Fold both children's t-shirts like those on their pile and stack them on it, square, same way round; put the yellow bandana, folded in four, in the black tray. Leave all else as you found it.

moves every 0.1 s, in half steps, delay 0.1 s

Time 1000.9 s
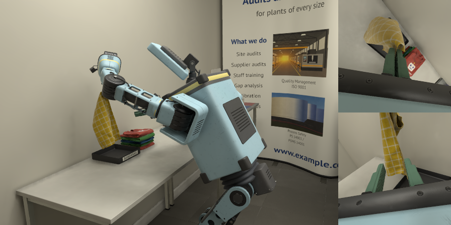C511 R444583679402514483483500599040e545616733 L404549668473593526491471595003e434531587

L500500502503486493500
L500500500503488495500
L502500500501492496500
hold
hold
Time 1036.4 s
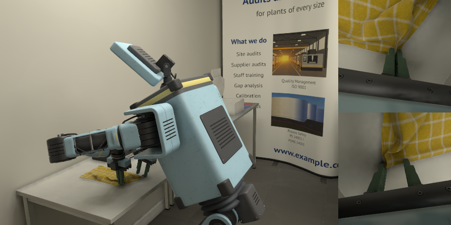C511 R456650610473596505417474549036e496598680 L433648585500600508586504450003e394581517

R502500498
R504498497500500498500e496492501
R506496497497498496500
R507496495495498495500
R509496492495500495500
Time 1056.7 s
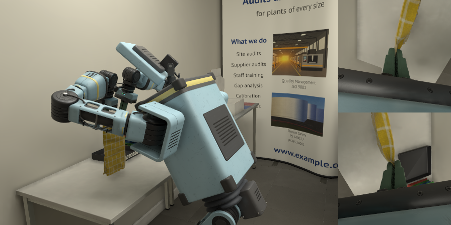C511 R433573634468595507418469548003e495545691 L417574606479595524582531452003e402541525

B500466500
B501465500
B501463500
B501462501
B501462501
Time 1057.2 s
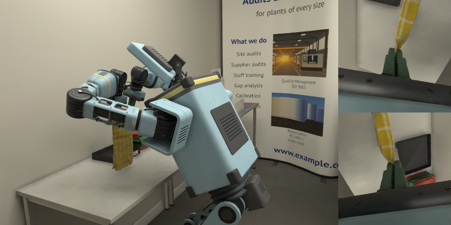C511 R443573650468595506418469548003e504545708 L426574622479595524582531452003e411541542

B501462500
B500464500
B500465500
B501467500
B501469500
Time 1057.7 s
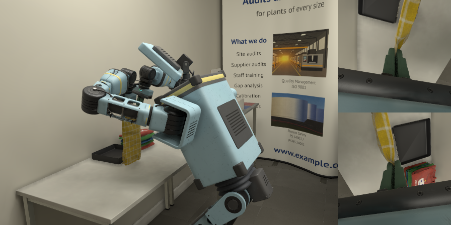C511 R453573667468595506418469548003e514545725 L436574639479595524582531452003e421541559

B501472500
B500476500
B500480500
B500484500
B500488500
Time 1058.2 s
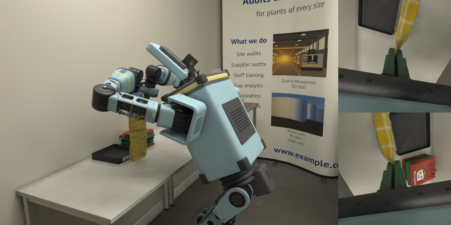C511 R459573679468595506418469548003e520545735 L442573651479595524582531452003e427541569

B500493500
hold
hold
hold
hold
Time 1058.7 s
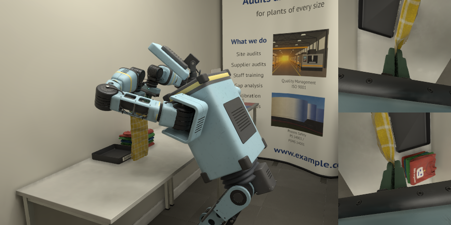C511 R460573681468595506418469548003e521545737 L443574653479595524582531452003e428541571

hold
hold
hold
R498498500 L498498500
R495498505 L495496505
R493496507500500502500 L493496507500500502500
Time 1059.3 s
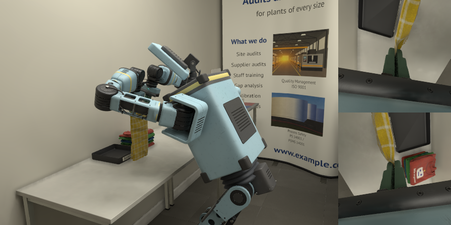C511 R460573681468595506418469548003e521545737 L443573653479595524582531452003e428541571

R491496508 L491496508
R489494508 L489494508502500502500
R487492508502500502500 L485494510502500502500
R484492511503500504500 L484494513
R484492513 L484492513501500504500
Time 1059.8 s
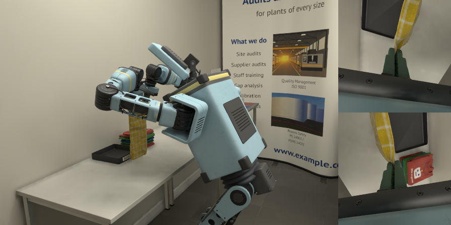C511 R457572683467594507418468548003e521545737 L440572656478594525582532452003e428541572

R482492515500500502500 L482492513503500504500
R481490517503500504500 L480492515503500504500
R480492515503500504500 L480494515503500504500
R480494515503502504500 L480494515
R480496515503502504500 L481496517503500504500
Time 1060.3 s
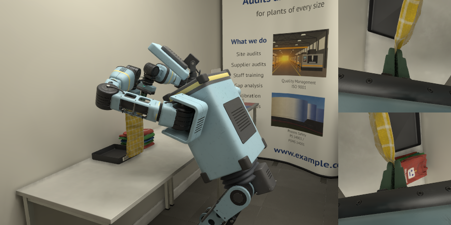C511 R452569688465593509419465547003e520545736 L435570659475593527581535453003e428540574

R480498515503500504500 L481498517503500504500
R480498515501500504500 L480500515503502504500
R480500515501500504500 L480500515503500504500
R481500517 L480500515
R481502517503500504500 L480502515500500502500
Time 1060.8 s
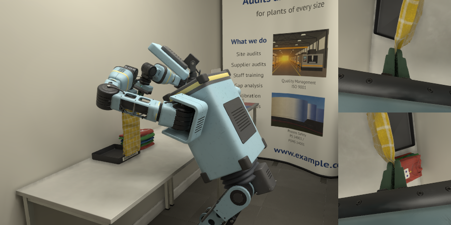C511 R447569692462592510421462547003e520545736 L430569664472592529580539453003e429541577

R480502515 L480504515503500504500
R482504513 L482504515
R482504513503500504500 L484502515
R484504513 L486504512500500502500e503494504
R487506510 L487504510503500504500e502494500
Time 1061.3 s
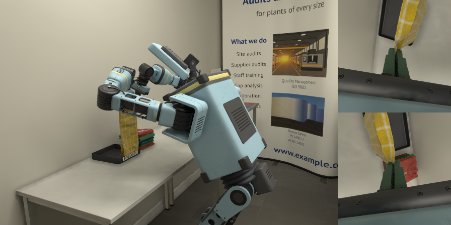C511 R442570696460591512422459546003e519546736 L425570668471591529579541454003e429541579

R487506508500500502500e502498502 L489504508e501500504
R489508508 L489506508
R493506505500500502500 L491508508500500502500
R495512505500500502500 L495514505
R494514503 L496514503
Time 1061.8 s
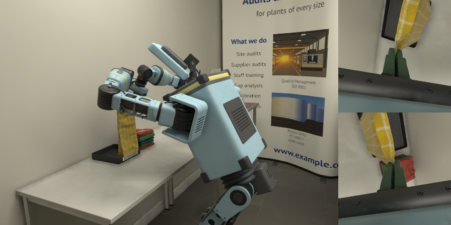C511 R439572698458590512422458546003e520547736 L422572670469590530578543454003e429542580

R494516503 L494516503502500502500
R494518503 L494518503
R495518505502500502500 L494520503
R495518505 L493518505
R491518506 L491518506
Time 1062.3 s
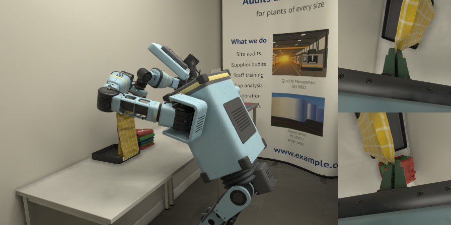C511 R438576699457589513423456546003e519550737 L420577671468589531578544455003e428545580

R487518506500500502500 L489518508500500502500
R483518509 L484518511
R482518511 L480518513
R478520514500500502500 L478520514502500502500
R474520514 L476522514
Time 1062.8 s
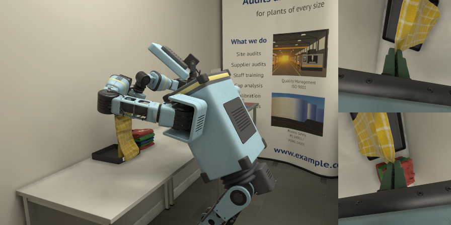C511 R434581701457589513423456546003e518553737 L416582673467589531577544455003e428548582

R474520514502500502500 L476522514500500502500
R474520514 L476520514500500502500
R476522514500500502500 L476520514
R478520512 L478520514502500502500
R478518512500500502500 L480520511
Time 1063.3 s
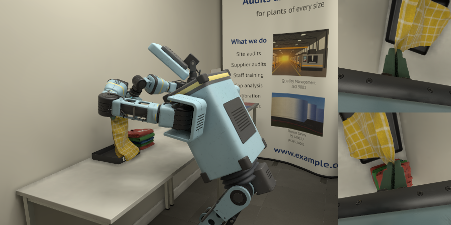C511 R427587705456588514424454545003e516556735 L410587677466588532577546455003e427552584

R480516511 L482518511
R484516511500500502500 L482514511500500502500
R485512508 L485512508
R489510506 L489510506
R490506504 L491508506
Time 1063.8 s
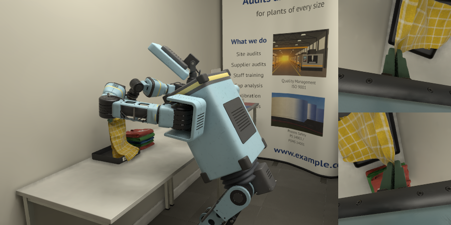C511 R422591708455588514424454545003e514558734 L405591680465588532576547455003e428554586

R494504503 L494504503
hold
hold
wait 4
R498500500 L498500500
R494500503 L494502503
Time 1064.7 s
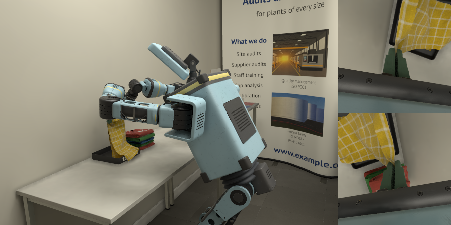C511 R421592708455588514424453545003e514559734 L404592680465588533576547455003e428555587

R492502503 L493504505
R491504506 L491504506
R487506508502500502500 L487504506e503494504
R485506508 L485506508
R485506508 L485506510502500502500
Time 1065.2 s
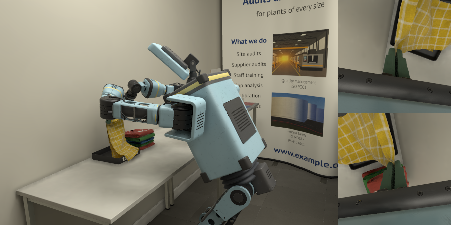C511 R419593710454588515424453545003e513559733 L401593682465588533576547455003e428554589

R483506509 L485508508
R483504509500500502500 L483504509
R483504509 L483504509
R484504511 L485504510500500502500
R483504509 L483504509
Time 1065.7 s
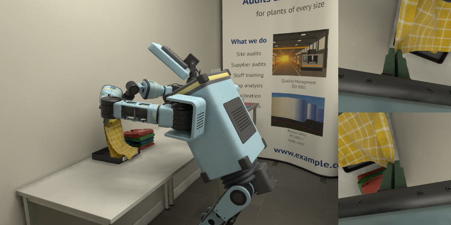C511 R414595712454587515424452545003e511560730 L397595684464587533576548456003e429556591

R483502509500500502500e490494491 L483504509
R483502509 L483504509
R483502509502500502500 L485502510
R483504509 L483502509502500502500
R483504509 L483504509
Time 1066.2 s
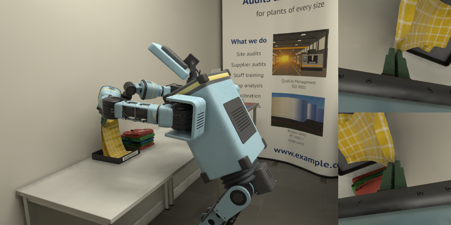C511 R410595715453587516425451544003e508560728 L393595687464587533575549456003e430557594

R483502509500500502500 L483504509
R483502509 L485502510500500502500
R485502508 L485502510
R487502508 L487502508
R489500508 L489502506
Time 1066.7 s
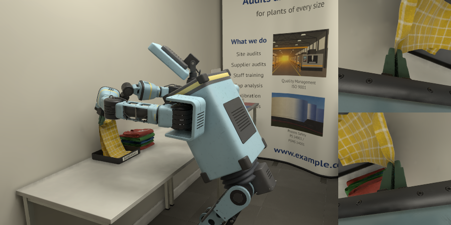C511 R405596717452586516425451544003e506560725 L388596689462586534575550456003e431558598

R491500506500500502500 L490500504
R492500501 L492500503
R496500501
hold
hold
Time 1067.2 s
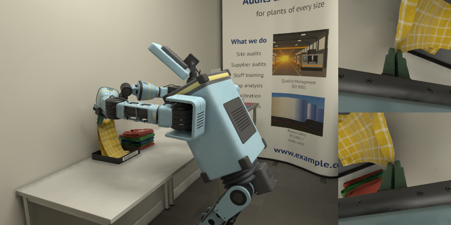C511 R404596718452586516425450544003e505560724 L386596690462586534575550456003e432558599

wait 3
R502498500 L502498500
R504496499 L504496497
R508492497 L508492497
R509490494500500498500 L509490494
R511490494 L509488494
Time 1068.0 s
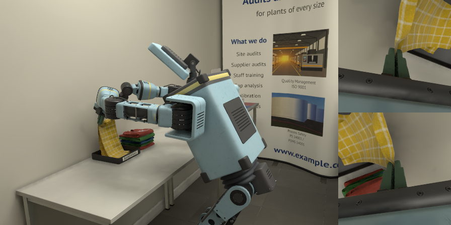C511 R405595717452586516425450544003e506560725 L388595689462586534575550456003e431557598

R511488492 L511488492500500498500
R515486492 L515486492
R517484491500500498500 L517484491
R519482491 L517482491498500498500
R518482489498500498500 L516480489
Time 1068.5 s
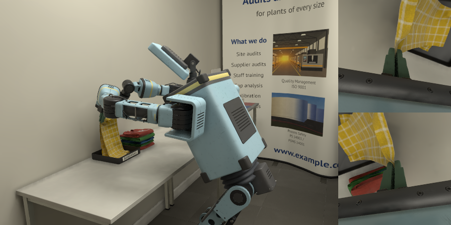C511 R409591715453587516425451544003e508558727 L392591687463587534575549456003e430555595

R518482489 L518480489
R518482489500500498500 L518482489e497482482
R518482489500500498500 L518482489500500498500
R518482489 L518482489
R518484489498500498500 L518484489498500498500
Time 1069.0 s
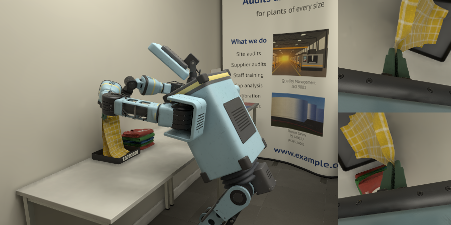C511 R414586712454587515424452545003e510556729 L397586684464587533576548456003e430552592

R521484491e510484509 L519482491
R521482491500500498500 L518480489500500498500
R518480489500500498500 L518480489500500498500
R518480487 L518480489
R518482489500500498500 L518482489498500498500
